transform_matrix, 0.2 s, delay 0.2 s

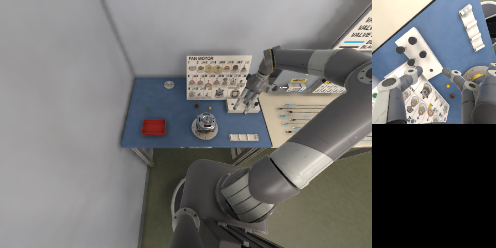R 628 -84 170, 0 1 -100, -91 41 1, 46, tips 0 -40 176, 30 125 157, 0 30 178, -30 125 157. Base. Camera 3 170 873, 46 10 -88, 21 -98 0
matrix: -0.405 -0.914 -0.004 0.628 -0.914 0.405 0.008 -0.084 -0.006 0.007 -1.000 0.170; gripper: 0.046; thumb: 0.000 -0.040 0.176; index: 0.030 0.125 0.157; middle: 0.000 0.030 0.178; ring: -0.030 0.125 0.157
base: 0.000 0.000 0.000

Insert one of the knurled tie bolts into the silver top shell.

matrix: -0.512 -0.859 0.002 0.655 -0.859 0.512 0.001 -0.117 -0.002 -0.001 -1.000 0.147; gripper: 0.037; thumb: 0.000 -0.033 0.176; index: 0.030 0.124 0.157; middle: 0.000 0.028 0.178; ring: -0.030 0.124 0.157
